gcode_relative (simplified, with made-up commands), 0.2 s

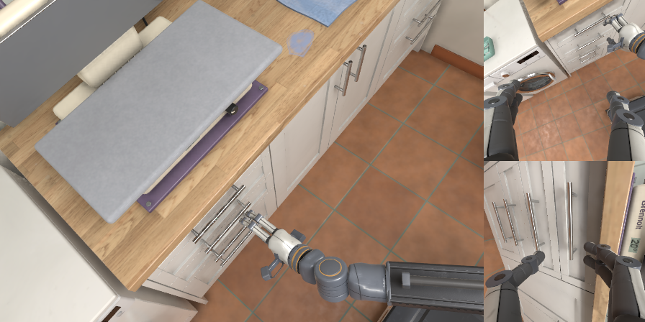R 725 146 837, 87 1 -50, 50 0 87, 59, tips 0 -39 145, 12 37 147, -12 37 147. L 520 396 1073, 56 -1 -83, -43 -86 -28, 126, tips 0 75 145, 12 -74 147, -12 -74 147. Camera 513 266 1710, 37 -24 -90, -74 -66 -13

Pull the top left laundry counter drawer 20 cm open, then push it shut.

T1 G91 G1 X-14.6 Y0.3 Z3.6 A0.0 B0.0 C0.0 S60.0
T2 G91 G1 X-0.3 Y-0.1 Z0.2
